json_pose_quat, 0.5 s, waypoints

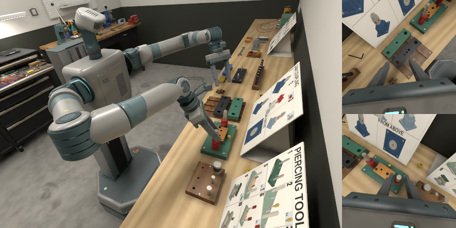R 689 -81 104, 49 22 -84, 42 -91 1, 41. L 620 320 123, 33 -26 -91, -65 -76 -2, 71. Base. Camera 815 -636 629, -41 70 -59, 89 44 -10
{"right": {"position": [0.689, -0.081, 0.104], "rotation": [0.058, -0.938, -0.206, -0.274], "gripper": 0.041}, "left": {"position": [0.620, 0.320, 0.123], "rotation": [0.066, 0.916, -0.340, 0.203], "gripper": 0.071}, "base": [0.000, 0.000, 0.000]}

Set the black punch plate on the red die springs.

{"right": {"position": [0.691, -0.181, 0.166], "rotation": [0.029, -0.958, -0.095, -0.270], "gripper": 0.034}, "left": {"position": [0.628, 0.288, 0.105], "rotation": [0.037, 0.847, -0.516, 0.119]}}
